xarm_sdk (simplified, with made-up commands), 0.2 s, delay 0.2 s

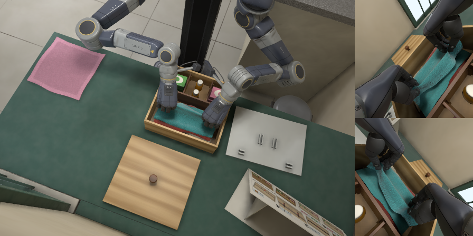R 456 34 83, 0 0 -100, 94 33 0, 0, tips 17 34 124, 21 50 126, 4 47 125, -13 47 121, -27 49 109. L 458 189 83, 0 0 -100, -94 35 0, 0, tips 18 -37 123, 22 -54 127, 3 -48 126, -12 -47 122, -27 -49 109. Base. Camera 896 139 1130, -36 -6 -93, -32 94 7
right.set_servo_cartesian([456.4, 33.7, 83.0, 179.9, 0.0, 109.2])
right.set_gripper_position(0)
right.move_thumb(16.9, 34.1, 123.8)
right.move_index(21.4, 50.3, 125.7)
right.move_middle(3.9, 47.3, 125.2)
right.move_ring(-12.6, 47.0, 121.4)
right.move_little(-27.1, 48.8, 108.7)
left.set_servo_cartesian([458.0, 189.5, 82.9, -180.0, -0.1, -110.6])
left.set_gripper_position(0)
left.move_thumb(18.1, -37.4, 123.4)
left.move_index(22.3, -53.5, 126.6)
left.move_middle(3.4, -48.0, 125.7)
left.move_ring(-12.5, -47.3, 121.9)
left.move_little(-27.2, -49.3, 109.2)
base.move(0.0, 0.0, 0.0)

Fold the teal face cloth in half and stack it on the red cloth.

right.set_servo_cartesian([468.3, 32.9, 65.9, 180.0, 0.0, 109.2])
right.set_gripper_position(1)
right.move_thumb(20.0, 69.6, 106.4)
right.move_index(18.4, 28.0, 114.5)
right.move_middle(4.7, 37.3, 118.9)
right.move_ring(-12.6, 46.9, 121.4)
left.set_servo_cartesian([470.2, 189.9, 65.6, -180.0, -0.1, -110.7])
left.move_thumb(19.9, -70.2, 106.1)
left.move_index(18.9, -29.1, 115.1)
left.move_middle(5.4, -37.2, 119.8)
left.move_ring(-12.5, -47.9, 121.7)
left.move_little(-27.2, -50.1, 109.1)
base.move(0.0, -0.3, 0.0)
